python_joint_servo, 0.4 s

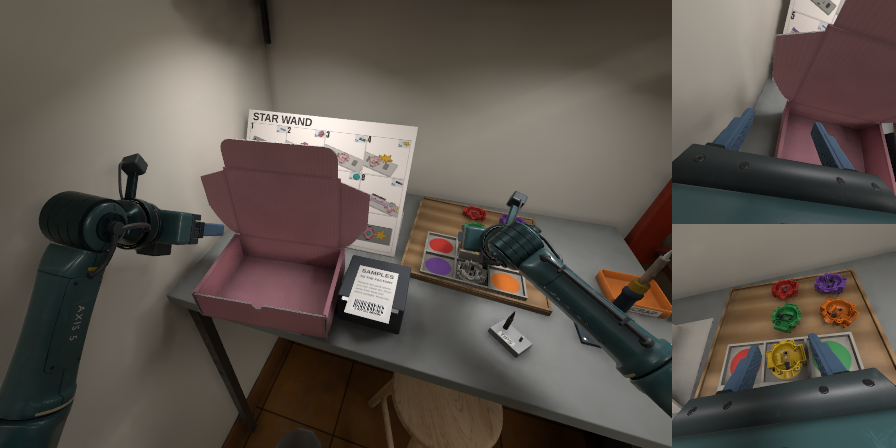R joints 25 44 -26 97 11 -63 -130, 597 -387 879, 75 -27 -60, -34 -94 0, 66. L joints 29 19 -10 113 -155 86 5, 571 201 984, 74 -21 -64, -28 -96 0, 80. Torso joints 386. Base. Head -6 38. Camera 115 -9 1327, 78 -8 -62, -11 -99 0
right.servo_j([0.431, 0.763, -0.447, 1.695, 0.193, -1.093, -2.274])
right.gripper.move(0.066)
left.servo_j([0.509, 0.325, -0.179, 1.971, -2.699, 1.502, 0.088])
left.gripper.move(0.080)
torso.move(0.386)
base.move(0.000, 0.000, 0.000)
head.move(-0.106, 0.663)

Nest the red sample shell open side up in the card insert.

right.servo_j([0.658, 0.700, -0.499, 1.373, 0.297, -0.971, -2.440])
right.gripper.move(0.072)
